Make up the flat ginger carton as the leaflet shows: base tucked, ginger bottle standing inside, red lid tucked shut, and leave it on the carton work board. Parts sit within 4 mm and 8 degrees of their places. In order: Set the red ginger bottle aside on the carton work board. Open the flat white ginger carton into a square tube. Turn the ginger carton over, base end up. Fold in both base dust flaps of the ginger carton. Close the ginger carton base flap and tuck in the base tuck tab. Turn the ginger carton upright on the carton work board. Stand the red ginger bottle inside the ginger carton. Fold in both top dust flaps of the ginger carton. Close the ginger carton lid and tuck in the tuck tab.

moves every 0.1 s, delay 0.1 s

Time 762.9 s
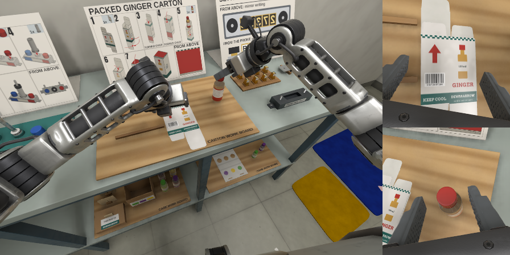C551 R528577372452573549571499570056e595564293 L484592346506583555598485513093e422570281 E491551

R508475470500486503500 L505498501496482500500e513479517
R505479467500482503497 L505498501496482500505e514478516
R504480465500481504500e514497488 L506498501496482499500e515478515
R504481465500481504497 L506498501496482499500e516478514
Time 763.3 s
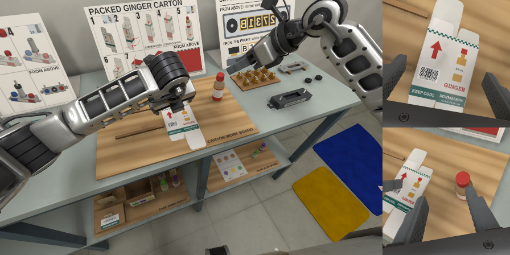C551 R531564358439570537553501585048e605559287 L487591346489587548589487544098e430558290 E491551

R504483466501481504500 L505498500496482500500e517479512
R505484467501481504496 L506498501496483500504e519478511
R505487470500482503500 L507498501496483500500e520478510
R504492473500483503497 L506498501496482500503e521480508
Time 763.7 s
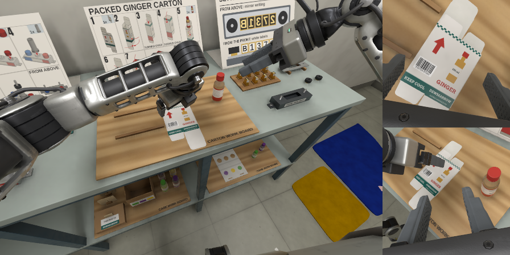C551 R534556343428566519528502596041e609558282 L489590347477590538573490567102e438549295 E491551

R504498477500483504500 L506498501496482500500e521484505
R504503482500484504496 L507498501496482499500e523485504
R503511488500486503500 L508499501496483499500e523489502
R502519493501487502496 L507499501496483500505e526491501
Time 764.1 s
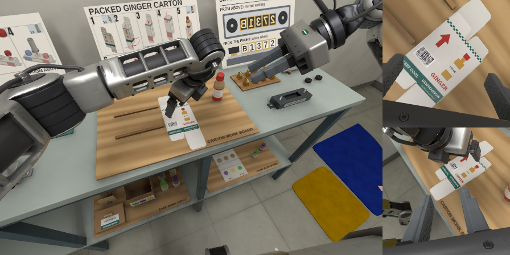C551 R535556334422563503506502600034e610558280 L492590347469591527555494584105e445543297 E491551

R501529500501488502500 L507499500496482500500e527490500
R501538507500490502495 L507498500496483500500e525489498
R500546512500491502500 L504499500498490500500
R498549514500492501497
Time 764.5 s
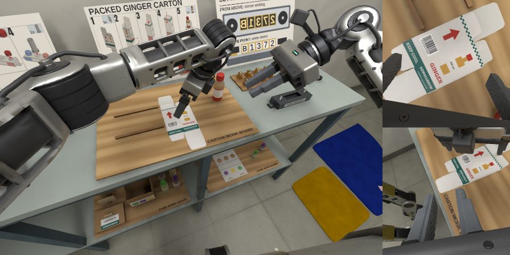C551 R536568334421560489488501599025e607564280 L495589347464593512530500595110e457539297 E491551

R494549512501492501500
R490549508501492501500
R483547500501492501500
R478541494501492501500
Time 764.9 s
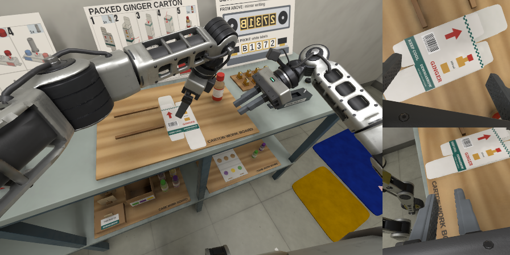C551 R533590339421558479475501597022e599571283 L495589347464593511528500596110e458538297 E491551

R485524494 L500500500
R495507498500499500500
hold
R500500500
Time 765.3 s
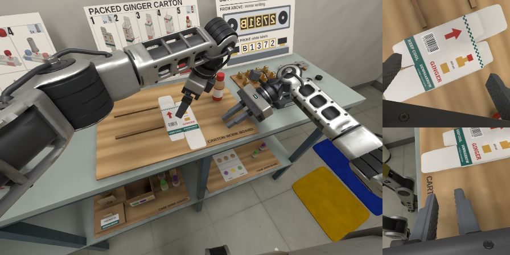C551 R527601337422557474468500595022e594575284 L495589347464593511528500596110e458538297 E491551

L499503501
L492518503
L484534504499500500500
L481539505
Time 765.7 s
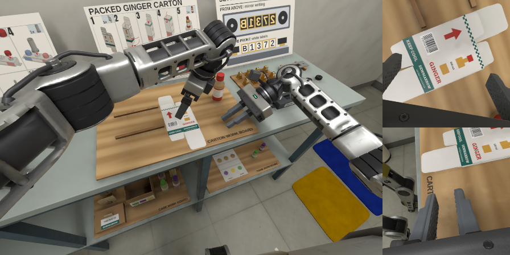C551 R527601337422557474468500595022e594575284 L493594348464593511528500596110e456542296 E491551

L485535504
L492526502
L497517501
L500508500
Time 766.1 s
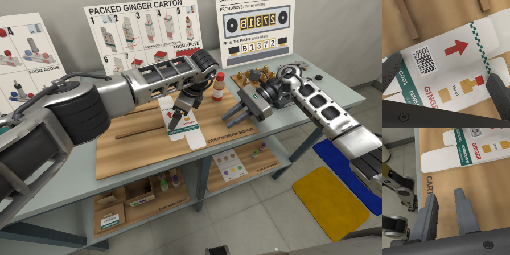C551 R527601337422557474468500595022e594575284 L487607349464593510528501596110e454547295 E491551

hold
hold
L507503488
L514502476
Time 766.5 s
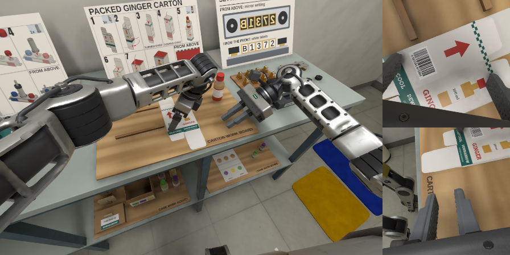C551 R527601337422557474468500595022e594575284 L487609349464593510528500596110e455548295 E491551

L517502471
L516502474500502500500
L511502483499508500500
L505502492499514499500
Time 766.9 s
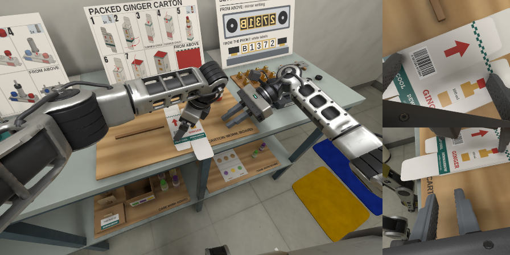C551 R527601337422557474468500595022e594575284 L493609339464592511529500596110e452550295 E491551

L502502497499517499500
L502502498499518500500
L502502498500518500500
L502502499500518500500
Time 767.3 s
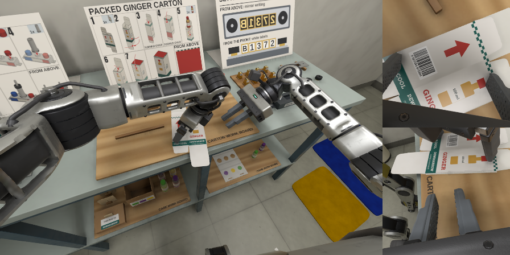C551 R527601337422557474468500595022e594575284 L495609337468593519551500586110e448550295 E491551

L501502499499519500500
L501502499500519500500
L502502499500519500500
L502502499499518500500
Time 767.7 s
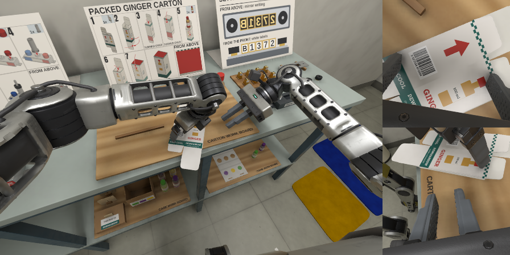C551 R527601337422557474468500595022e594575284 L496609337474593527572500569110e443549296 E491551

L501502499499518500500
L501502498500519500500
L502501498500519500500
L502502498500519500500
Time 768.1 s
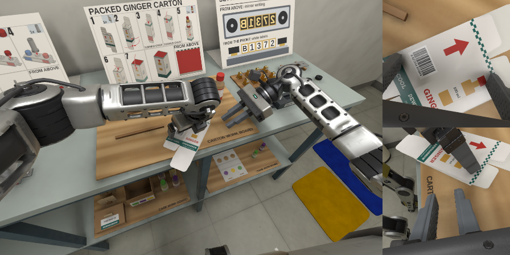C551 R527601337422557474468500595022e594575284 L497609336484593534590500544110e437548296 E491551

L502502498500519500500
L502501498500519500500
L502501498500518500500
L502501498500518500500
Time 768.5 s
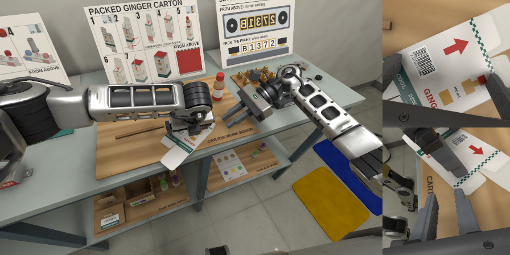C551 R527601337422557474468500595022e594575284 L498609335492593537598500521110e434547295 E491551

L502501498499519500500
L502502498499519500500
L502501498500518500500
L503501497500518500500
